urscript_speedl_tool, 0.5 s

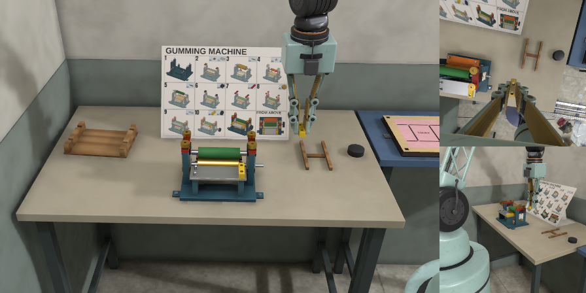R 223 616 1055, 3 100 1, 100 -3 2, 15. Base. Camera 1627, 0 55 84, 100 -1 0

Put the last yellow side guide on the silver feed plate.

speedl(in_tool([-0.058, -0.277, -0.006, 0.00, 0.00, 0.03]), a=5)
rq_move(244)
set_base([0.000, 0.000, 0.000])
